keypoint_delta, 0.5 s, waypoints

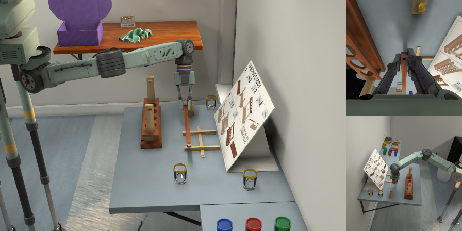R 31 848 1577, 1 94 -34, 100 0 2, 15. Base. Camera 942, -1 49 87, 100 2 0

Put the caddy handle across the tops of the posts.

R466480674516499501486500500
